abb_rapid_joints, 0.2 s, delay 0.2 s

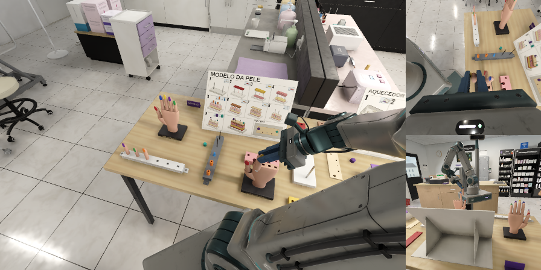R joints 147 21 82 135 22 59 53, 248 -206 267, 47 48 -74, 75 -66 4, 15. Torso joints 591. Base. Head -25 47. Camera -5 116 762, 61 -29 -73, -42 -91 0
MoveAbsJ [147.2,20.8,81.7,135.1,21.9,58.9,53.1], vmax, fine, tool0;
g_MoveTo 14.7;
Set_torso [590.8];
Set_base [0.0,0.0,0.0];
Set_head [-25.0,47.3];

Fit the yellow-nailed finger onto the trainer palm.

MoveAbsJ [146.9,22.6,77.8,132.6,18.1,61.2,52.4], vmax, fine, tool0;
g_MoveTo 0.3;
Set_torso [591.6];
Set_base [-0.1,-0.1,0.0];
Set_head [-24.9,47.3];
